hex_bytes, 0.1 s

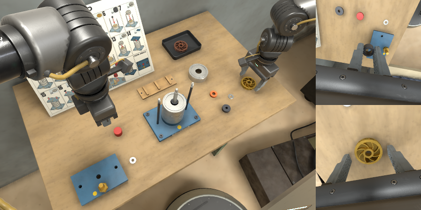R 375 711 516, 0 100 0, -50 0 87, 74. L -120 515 254, 0 100 0, 50 0 -87, 21. Camera 739, 2 87 49, 100 -3 0

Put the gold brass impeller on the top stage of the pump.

7FF7FF837800800800538800800800800800800E9C
